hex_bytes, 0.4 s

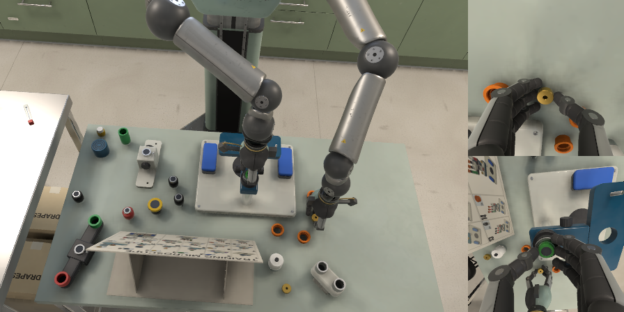R 96 978 573, 1 100 1, 4 -1 100, 24, tips 0 -21 145, 23 17 146, 0 21 147, -23 17 146. L 321 1163 520, -1 100 0, -5 0 -100, 23, tips 0 20 144, 23 -15 146, 0 -21 147, -23 -16 146. Base. Camera 1182, 4 84 54, 100 -5 0

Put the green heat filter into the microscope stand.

7FF803805800800800C538007CE80480082D7FF80082E80680082D7FF800800800800800800EF1800800800800800800800800800800800800800800800
